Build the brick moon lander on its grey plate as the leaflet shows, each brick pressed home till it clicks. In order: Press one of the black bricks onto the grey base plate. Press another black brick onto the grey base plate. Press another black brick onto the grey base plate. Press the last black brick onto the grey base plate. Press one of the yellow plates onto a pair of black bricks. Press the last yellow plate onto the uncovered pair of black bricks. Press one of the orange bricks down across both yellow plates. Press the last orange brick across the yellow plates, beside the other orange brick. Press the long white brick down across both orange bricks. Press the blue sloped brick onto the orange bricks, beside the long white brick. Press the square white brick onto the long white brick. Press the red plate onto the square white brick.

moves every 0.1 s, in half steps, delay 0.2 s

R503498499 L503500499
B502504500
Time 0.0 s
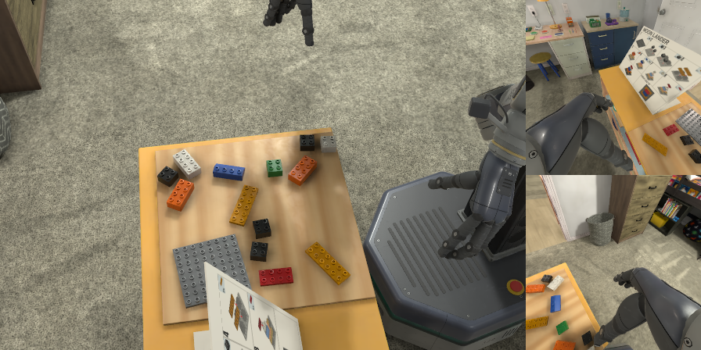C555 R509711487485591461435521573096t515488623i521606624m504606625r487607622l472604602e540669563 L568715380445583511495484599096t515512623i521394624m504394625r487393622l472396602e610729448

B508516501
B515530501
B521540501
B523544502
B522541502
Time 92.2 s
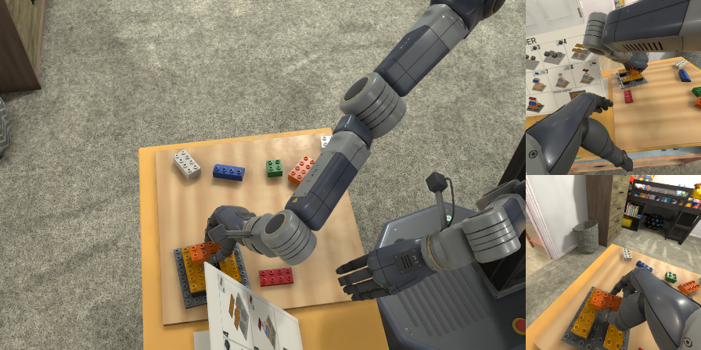C555 R473759391455588487473500596015t515527624i516568625m506545563r490542556l478541551e546710436 L544747377483590539592500539096t515512623i521394624m504394625r487393622l472396602e613753409

R503498503499502502500
R505502504499504502500
R503504503499504502500
R504502501499502502500
R503504503
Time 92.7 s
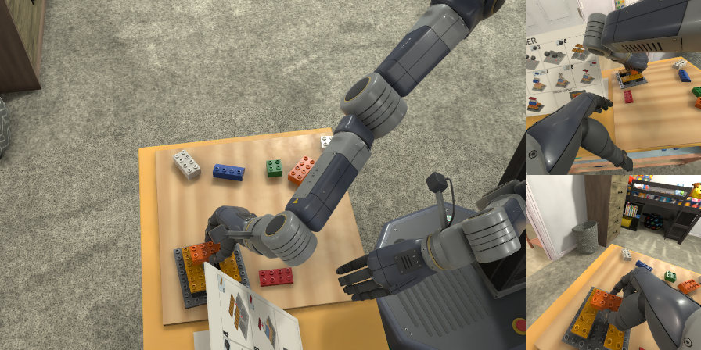C555 R473760391454588488475500597015t515527624i516568625m506545563r490542556l478541551e547709434 L544747377483590539592500539096t515512623i521394624m504394625r487393622l472396602e613753409

R501506503
R501508503
R504512501
R505522504
R505530504
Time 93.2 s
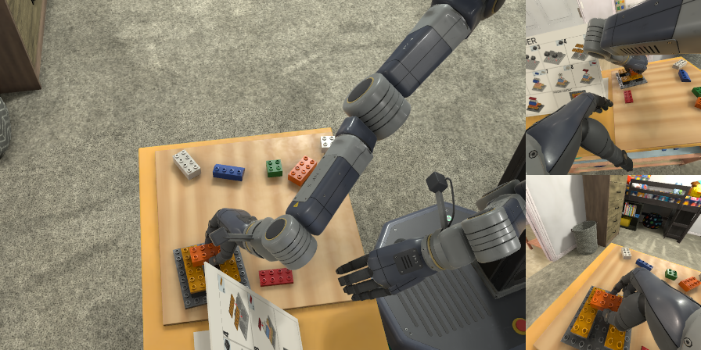C555 R473761391453587488476500597015t516527624i516568625m506545563r490542556l478541551e547708433 L544747377483590539592500539096t515512623i521394624m504394625r487393622l472396602e613753409

R504534506
hold
hold
hold
R503492503
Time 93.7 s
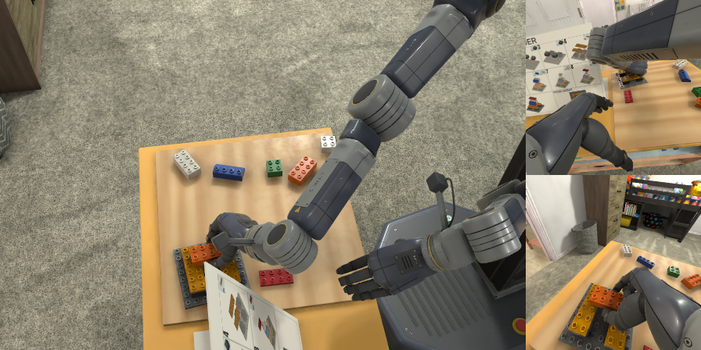C555 R473764391452587488475500597015t517527624i516568625m506545563r490542556l478541551e549708432 L544747377483590539592500539096t515512623i521394624m504394625r487393622l472396602e613753409

R503476503
R501472503
R501478503
R503488503
hold
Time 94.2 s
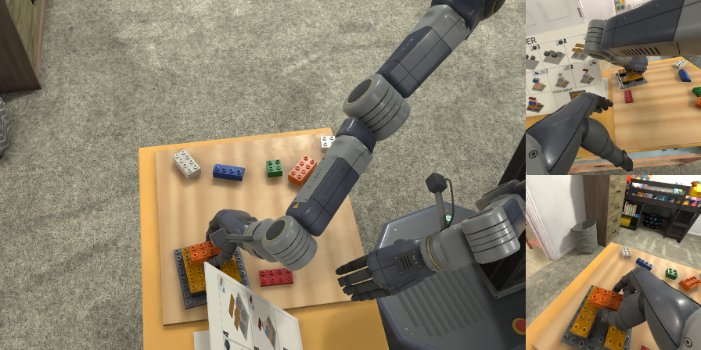C555 R473761391453588488476500597015t516527624i516568625m506545563r490542556l478541551e547709434 L544747377483590539592500539096t515512623i521394624m504394625r487393622l472396602e613753409

hold
hold
hold
R503498503
R504498506
hold
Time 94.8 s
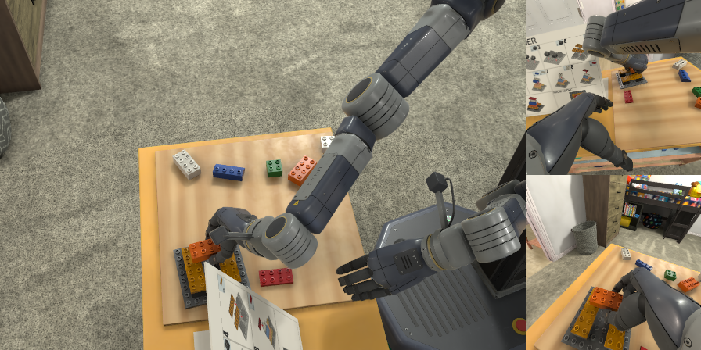C555 R473760391453587488476500597015t516527624i516568625m506545563r490542556l478541551e547709434 L544747377483590539592500539096t515512623i521394624m504394625r487393622l472396602e613753409

hold
R501498503
hold
R502500501499500502500
R504502501498502506500
R504508501497502507500
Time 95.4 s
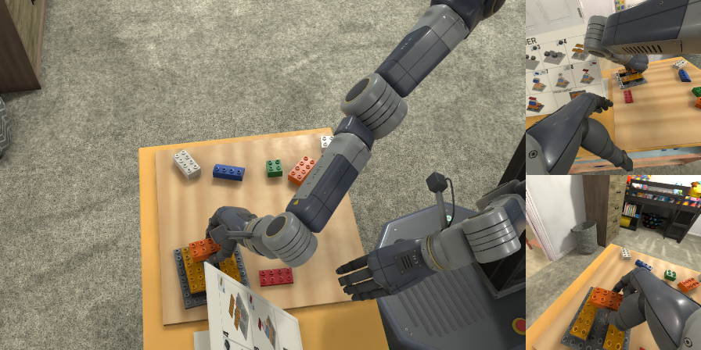C555 R473760391453587488476500597015t516527624i516568625m506545563r490542556l478541551e546710435 L544747377483590539592500539096t515512623i521394624m504394625r487393622l472396602e613753409

R503518503
R503520503
R502512501
R502508501
R501514503
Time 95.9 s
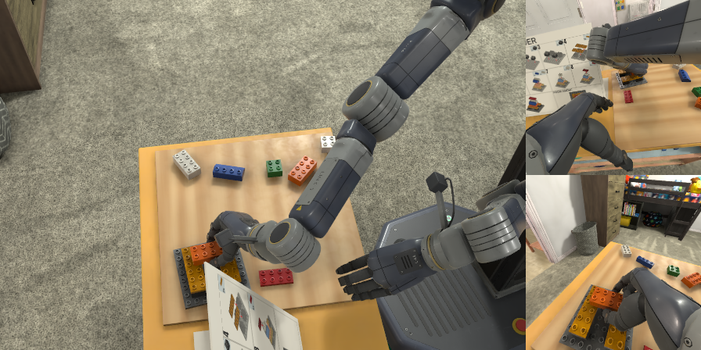C555 R473764391450585487476500597015t516527624i516568625m506545563r490542556l478541551e548711435 L544747377483590539592500539096t515512623i521394624m504394625r487393622l472396602e613753409

R503520503
R504528506
R502528505
hold
hold
